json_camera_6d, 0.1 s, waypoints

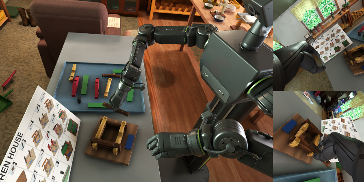R -100 88 899, -29 58 76, -41 64 -65, 7, tips 12 27 105, 13 55 105, 5 37 55, -8 35 48, -18 35 43. L 57 165 525, -35 53 77, 93 25 25, 18, tips 13 -18 104, 13 -61 105, 5 -37 62, -8 -34 56, -18 -33 50. Base. Camera 861, 11 -68 -72
{"right": {"position": [-0.100, 0.088, 0.899], "rotation": [0.864, 0.501, -0.052, -0.409, 0.638, -0.652], "gripper": 0.007, "thumb": [0.012, 0.027, 0.105], "index": [0.013, 0.055, 0.105], "middle": [0.005, 0.037, 0.055], "ring": [-0.008, 0.035, 0.048], "little": [-0.018, 0.035, 0.043]}, "left": {"position": [0.057, 0.165, 0.525], "rotation": [0.055, -0.808, 0.587, 0.934, 0.249, 0.254], "gripper": 0.018, "thumb": [0.013, -0.018, 0.104], "index": [0.013, -0.061, 0.105], "middle": [0.005, -0.037, 0.062], "ring": [-0.008, -0.034, 0.056], "little": [-0.018, -0.033, 0.050]}, "base": [0.000, 0.000, 0.000]}

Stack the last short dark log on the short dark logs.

{"right": {"position": [-0.088, 0.147, 0.891], "rotation": [0.851, 0.520, -0.070, -0.434, 0.624, -0.650], "gripper": 0.000, "thumb": [0.013, 0.035, 0.103], "index": [0.014, 0.047, 0.103], "middle": [0.005, 0.037, 0.056], "ring": [-0.008, 0.035, 0.049], "little": [-0.018, 0.034, 0.044]}, "left": {"position": [0.057, 0.164, 0.525], "rotation": [0.048, -0.809, 0.586, 0.936, 0.241, 0.256], "gripper": 0.018, "thumb": [0.013, -0.019, 0.104], "index": [0.012, -0.061, 0.105], "middle": [0.005, -0.037, 0.062], "ring": [-0.008, -0.034, 0.056], "little": [-0.018, -0.033, 0.049]}, "base": [0.000, 0.000, 0.000]}
